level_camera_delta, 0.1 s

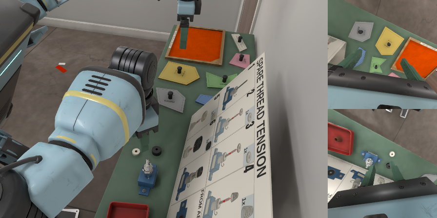R -45 496 410, 1 100 1, -45 0 89, 41. L 74 422 786, 0 100 0, 6 0 100, 110. Camera 602, 2 69 72, 100 -3 0

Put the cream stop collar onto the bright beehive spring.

R487525530501500500502 L500500500
